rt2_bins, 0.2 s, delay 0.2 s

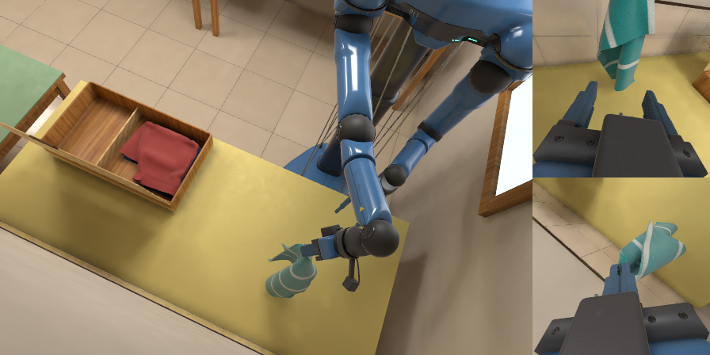R 741 -96 556, 14 -46 -87, -58 67 -45, 5. L 526 23 315, 84 -43 -34, -45 -89 0, 70. Base. Camera 957 -205 1403, -39 -7 -92, -38 92 9

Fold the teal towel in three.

0 128 128 128 128 128 128 255 128 128 128 128 128 128 66 128 128 128
